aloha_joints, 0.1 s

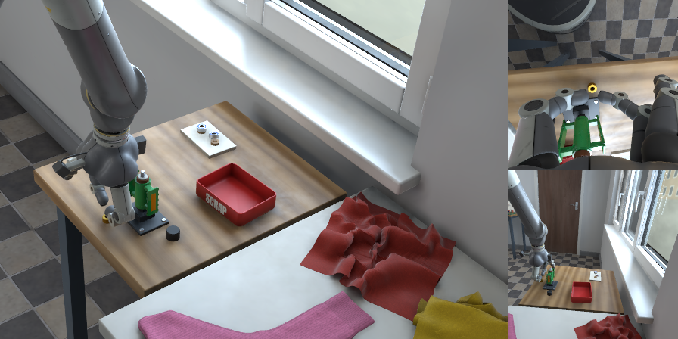R joints 25 26 11 129 -1 27 -84, 471 -66 32, 6 12 -99, 53 84 13, 14, tips 0 -20 158, 30 109 169, 0 18 161, -30 108 169. Torso joints 669. Base. Camera -487 -713 1007, 74 29 -60, 42 -91 8
[0.428, 0.459, 0.201, 2.257, -0.011, 0.467, -1.471, 0.09, 0.000, -0.020, 0.158, 0.030, 0.109, 0.169, 0.000, 0.018, 0.161, -0.030, 0.108, 0.169, 0.669, 0.000, 0.000, 0.000]

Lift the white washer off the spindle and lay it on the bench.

[0.302, 0.378, 0.078, 2.237, -0.004, 0.589, -1.189, 0.09, 0.000, -0.020, 0.158, 0.030, 0.122, 0.160, 0.000, 0.018, 0.160, -0.030, 0.122, 0.159, 0.669, 0.000, 0.000, 0.000]
